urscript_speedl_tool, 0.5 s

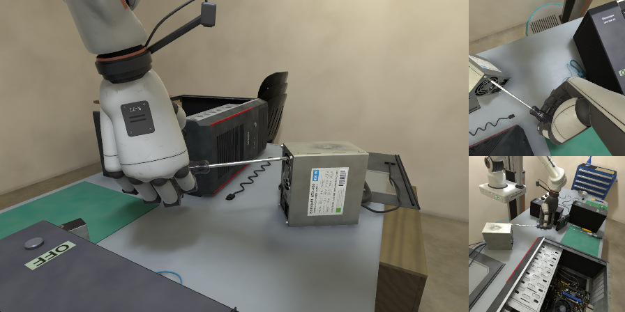R -91 178 454, 4 63 77, 18 76 -63, 24, tips 21 44 176, 30 89 178, 6 90 178, -18 88 173, -40 88 155. Camera 314, 0 33 95, 100 1 0

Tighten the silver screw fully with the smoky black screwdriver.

speedl(in_tool([0.006, 0.001, 0.001, 0.00, 0.00, 0.00]), a=5)
rq_move(237)
set_thumb([0.000, 0.000, 0.000])
set_index([0.000, 0.000, 0.000])
set_middle([0.000, 0.000, 0.000])
set_ring([0.000, 0.000, 0.000])
set_little([0.000, 0.000, 0.000])
